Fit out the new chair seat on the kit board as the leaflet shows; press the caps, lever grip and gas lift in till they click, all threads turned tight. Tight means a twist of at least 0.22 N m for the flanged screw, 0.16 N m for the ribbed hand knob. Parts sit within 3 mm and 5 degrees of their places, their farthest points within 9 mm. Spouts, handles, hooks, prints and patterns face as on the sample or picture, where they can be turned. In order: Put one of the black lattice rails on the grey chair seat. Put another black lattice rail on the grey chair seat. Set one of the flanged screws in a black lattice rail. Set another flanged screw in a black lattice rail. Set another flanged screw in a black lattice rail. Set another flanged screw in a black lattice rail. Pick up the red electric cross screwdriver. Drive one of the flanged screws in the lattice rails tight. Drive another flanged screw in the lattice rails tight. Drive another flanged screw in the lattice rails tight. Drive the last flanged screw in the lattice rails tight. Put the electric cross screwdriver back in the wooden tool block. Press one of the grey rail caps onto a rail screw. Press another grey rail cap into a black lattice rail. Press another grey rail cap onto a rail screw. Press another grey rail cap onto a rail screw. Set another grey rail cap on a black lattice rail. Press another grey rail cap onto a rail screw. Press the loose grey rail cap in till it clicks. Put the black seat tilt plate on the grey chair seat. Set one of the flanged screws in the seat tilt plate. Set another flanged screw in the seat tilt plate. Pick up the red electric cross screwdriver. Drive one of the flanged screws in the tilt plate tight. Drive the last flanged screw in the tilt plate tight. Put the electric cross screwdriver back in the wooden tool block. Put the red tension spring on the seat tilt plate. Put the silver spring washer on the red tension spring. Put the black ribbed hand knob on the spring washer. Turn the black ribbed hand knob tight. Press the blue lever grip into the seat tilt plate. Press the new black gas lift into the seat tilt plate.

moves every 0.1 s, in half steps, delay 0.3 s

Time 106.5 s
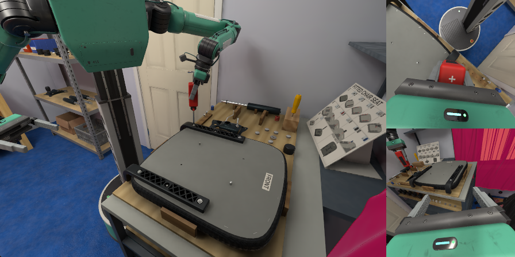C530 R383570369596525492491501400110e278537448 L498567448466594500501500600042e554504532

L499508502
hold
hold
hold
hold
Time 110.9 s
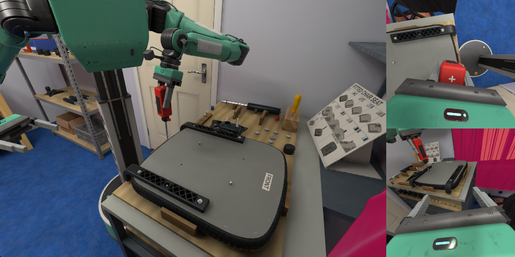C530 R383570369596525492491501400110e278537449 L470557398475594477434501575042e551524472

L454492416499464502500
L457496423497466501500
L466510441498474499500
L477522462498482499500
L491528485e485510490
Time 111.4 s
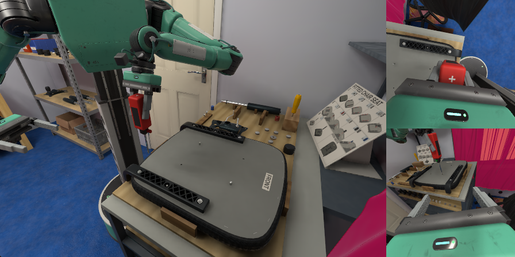C530 R383570369596525492491502400110e278537449 L457556374484594470413501549042e536528446

L500526500e498508503
Le501504506
L502502504
hold
L500498504
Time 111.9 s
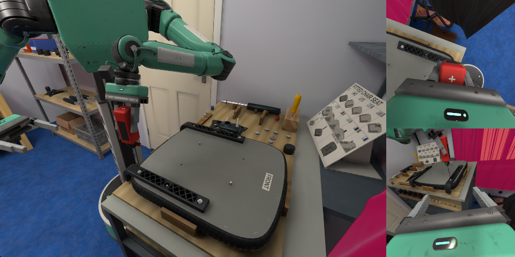C530 R383570369596525492491502400110e278537449 L451562364489594467407502536042e529530438

hold
hold
hold
hold
hold
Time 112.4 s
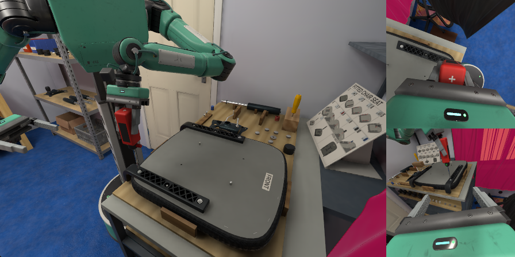C530 R383570369596525492491502400110e278537449 L451562364489594467407502536042e529531439

hold
hold
L502496504
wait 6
L501504503501500503500
L501510503
L500514504
L500512504
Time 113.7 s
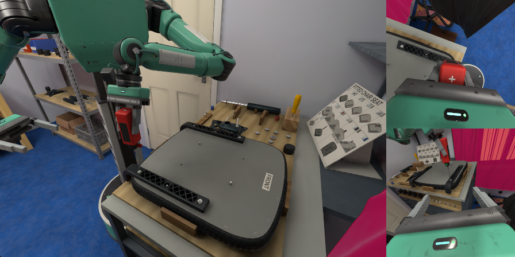C530 R383570369596525492491502400110e278537449 L452562364489594467407502536042e529531439

L500512504
L501512503
hold
L501508503
hold
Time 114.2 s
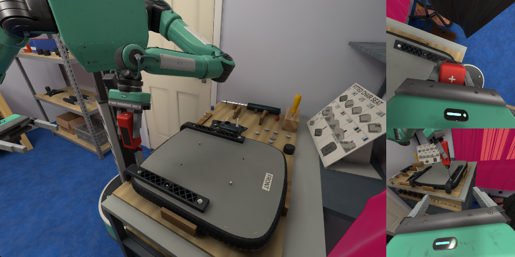C530 R383570369596525492491502400110e278537449 L452566364489594467407501536042e529533440

L499510502
hold
hold
hold
hold
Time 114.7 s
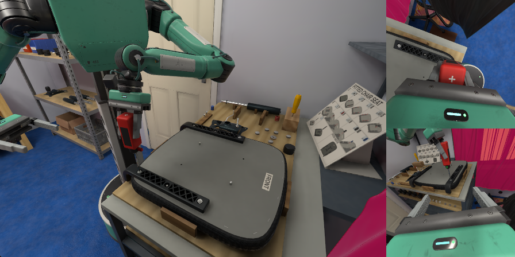C530 R383570369596525492491501400110e278537449 L452566364489594467407501536042e529533440

hold
L500510504
hold
hold
hold
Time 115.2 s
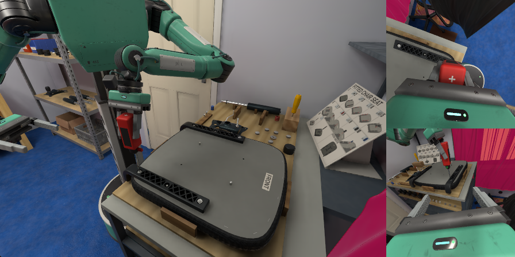C530 R383570369596525492491501400110e278537449 L452566364489594467407501536042e528533440

hold
hold
hold
L501510503
hold
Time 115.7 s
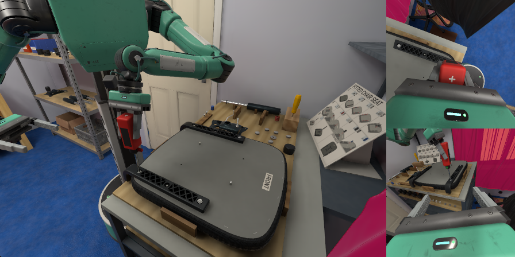C530 R383570369596525492491501400110e278537449 L452567364489594467407501536042e529533440

hold
hold
hold
hold
hold
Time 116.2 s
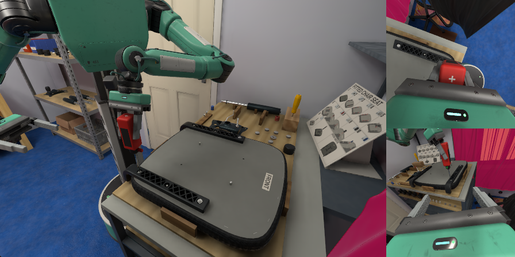C530 R383570369596525492491501400110e278537449 L452567364489594467407501536042e529533440

L500510504
hold
hold
hold
hold
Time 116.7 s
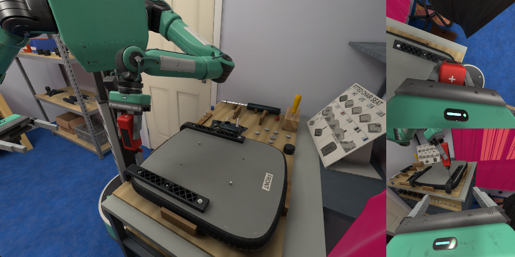C530 R383570369596525492491501400110e278537449 L452567364489594467407501536042e529533440

hold
hold
hold
hold
hold
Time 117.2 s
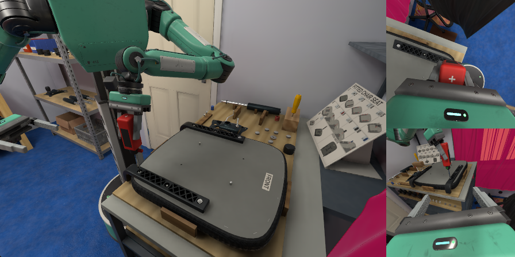C530 R383570369596525492491501400110e278537449 L452567364489594467407501536042e529533440

hold
hold
hold
hold
hold
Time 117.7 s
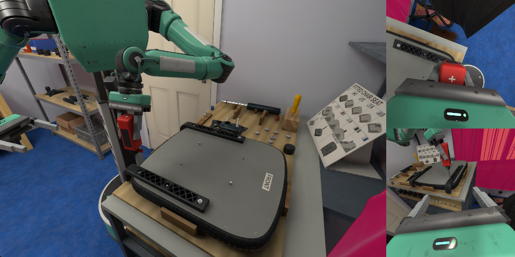C530 R383570369596525492491501400110e278537449 L452567364489594467406501535042e529533440

hold
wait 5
L498504503502502501500
L498502503
L500498504502500501500
L500496504
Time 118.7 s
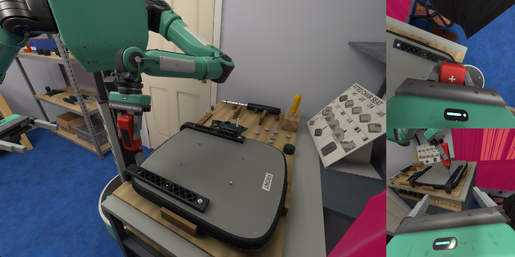C530 R383570369596525492491501400110e278537449 L452567364489594467406501534042e528534440

L500494504
L500492504501498503500
L500490504
L500488504
L501492503500498500500
